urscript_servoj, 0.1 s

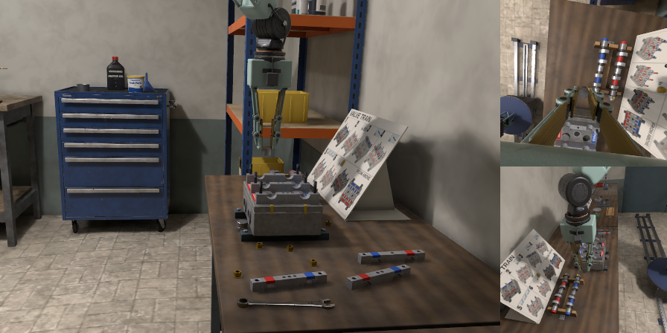R joints 53 57 73 1 49 -54, 613 -764 185, 1 -1 -100, 1 -100 1, 26. Torso joints 224. Base. Camera -716 -543 427, 96 -13 -23, -12 -99 3
servoj([0.9216, 0.9889, 1.2821, 0.0098, 0.8565, -0.9394])
rq_move(217)
set_torso([0.224])
set_base([0.000, 0.000, 0.0000])

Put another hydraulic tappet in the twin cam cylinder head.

servoj([0.9696, 0.9603, 1.3355, 0.0005, 0.8457, -0.9820])
rq_move(230)
